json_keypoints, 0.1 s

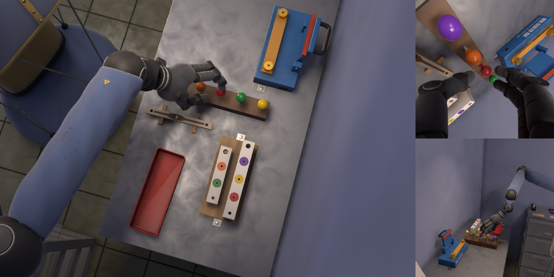R 650 174 904, 48 42 -77, 16 82 55, 35, tips 0 -29 176, 15 28 178, -15 28 178. Base. Camera 871 -127 2225, -11 14 -98, 81 59 -1
{"arm": {"points": [592.2, 122.7, 996.4, 645.3, 150.9, 889.0, 654.1, 196.2, 919.4], "thumb": [0.0, -29.5, 176.1], "index": [15.2, 28.2, 177.6], "middle": [-15.2, 28.3, 177.6]}, "base": [0.0, 0.0, 0.000]}

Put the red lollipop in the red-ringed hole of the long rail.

{"arm": {"points": [602.0, 132.1, 981.2, 655.7, 162.5, 875.2, 663.7, 203.9, 903.2], "thumb": [0.0, -26.9, 176.2], "index": [15.2, 25.7, 177.7], "middle": [-15.2, 25.8, 177.7]}}
